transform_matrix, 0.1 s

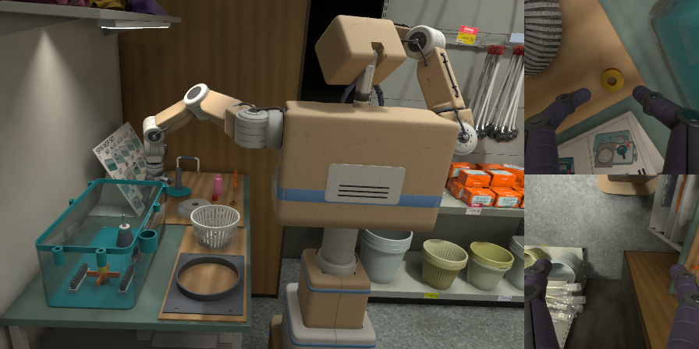R 390 -119 475, 0 0 -100, 0 100 0, 126, tips 0 -74 146, 0 74 147. L 317 616 56, 0 0 -100, -87 49 0, 45, tips 0 31 146, 0 -31 146. Base. Camera -960 315 711, 93 -6 -37, -4 -100 7
right matrix: -1.000 0.000 -0.002 0.390 0.000 1.000 -0.003 -0.119 0.002 -0.003 -1.000 0.475; gripper: 0.126; thumb: 0.000 -0.074 0.146; index: 0.000 0.074 0.147
left matrix: -0.493 -0.870 -0.004 0.317 -0.870 0.493 -0.002 0.616 0.004 0.003 -1.000 0.056; gripper: 0.045; thumb: 0.000 0.031 0.146; index: 0.000 -0.031 0.146
base: 0.000 0.000 0.000

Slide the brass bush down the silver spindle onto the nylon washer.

right matrix: -1.000 0.000 -0.003 0.390 0.000 1.000 -0.003 -0.119 0.003 -0.003 -1.000 0.475
left matrix: -0.492 -0.871 0.000 0.317 -0.871 0.492 0.001 0.616 -0.001 0.000 -1.000 0.053; gripper: 0.046; thumb: 0.000 0.032 0.146
